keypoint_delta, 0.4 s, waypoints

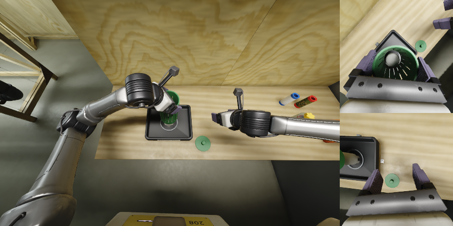R 243 483 204, -12 86 50, 98 0 22, 72. L 1 404 236, 49 82 30, 53 -1 -85, 89. Base. Head 2 66. Camera 714, 0 91 41, 100 0 0

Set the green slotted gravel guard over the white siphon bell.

R500500500 L500571501496501504502501494 B500500500
